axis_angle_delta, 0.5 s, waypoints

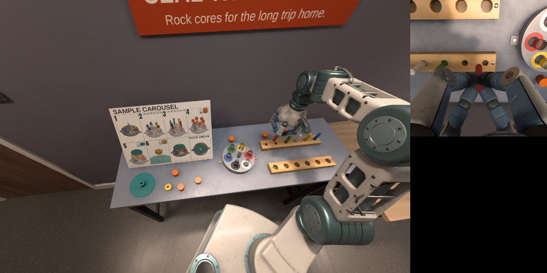R 535 119 155, 1 0 -100, 13 99 0, 8, tips 0 -12 157, 13 0 157, 0 15 157, -14 0 157. Base. Head 31 55. Camera 2 199 714, 49 29 -82, 51 -86 0

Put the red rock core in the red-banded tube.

position: -10.7 7.3 1.1; rotation: -0.07 0.99 0.15 0.4; gripper: 0.0; thumb: 0.0 1.0 -0.6; index: -1.5 0.0 -0.9; middle: 0.0 -1.5 -0.8; ring: 1.5 0.0 -0.8
